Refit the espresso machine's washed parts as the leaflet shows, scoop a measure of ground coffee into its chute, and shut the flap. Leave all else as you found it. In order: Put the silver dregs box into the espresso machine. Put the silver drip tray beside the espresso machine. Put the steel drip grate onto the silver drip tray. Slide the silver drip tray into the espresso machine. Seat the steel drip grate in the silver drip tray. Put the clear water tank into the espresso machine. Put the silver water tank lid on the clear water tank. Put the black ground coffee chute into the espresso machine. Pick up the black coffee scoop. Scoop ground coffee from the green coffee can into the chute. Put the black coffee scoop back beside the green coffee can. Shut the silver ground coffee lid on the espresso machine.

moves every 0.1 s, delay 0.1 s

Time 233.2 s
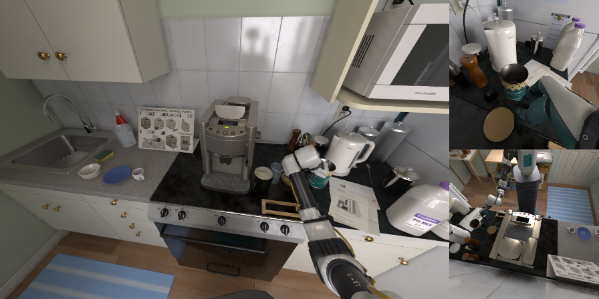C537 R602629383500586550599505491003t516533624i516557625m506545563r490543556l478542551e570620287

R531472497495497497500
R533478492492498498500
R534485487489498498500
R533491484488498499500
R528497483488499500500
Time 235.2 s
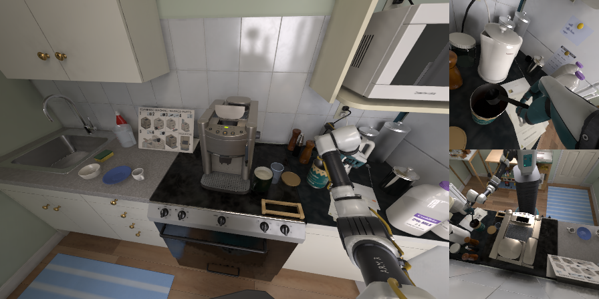C537 R630618378501599512598497520002t518534624i516558626m506545563r490543556l478542551e586604294

R507500508487484496500t501511497i502488496
R507499508488484496500t501513496i502486495
R507499507488484497500t501516495i503484494
R507499507488484497500t501518494i503482493
R505501507490484495500t502520493i504480492
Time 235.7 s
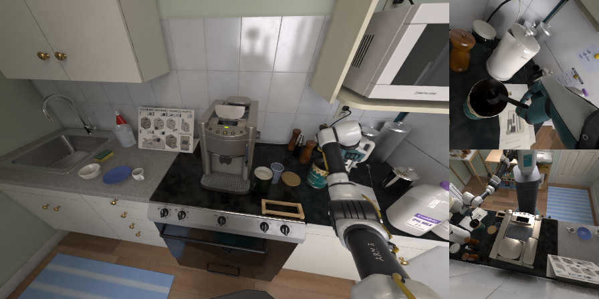C537 R634619381506599491589499547002t518534624i516557625m506545563r490543556l478542551e582597302

R502502508492483494500t502522491i504478490
R500502508494482493500i502477489
R499501508495481493500i498476489
R499502507496481493500t504518493i501480491
R499503508496481493500t503512496i501488495
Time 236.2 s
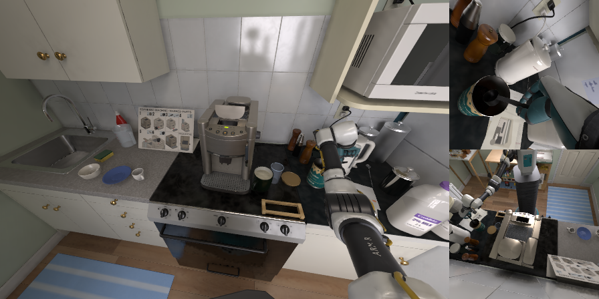C537 R636620386521596482570498571002t518535624i517557625m506545563r490543556l478542551e579594305

R499503508495482493500t501509497i500489496
R499502508495481493500t501511497i500488496
R499502507495481493500t500510498i502490497
R499502507496481493500t500511497i502489496
R499503507496481493500t500510497
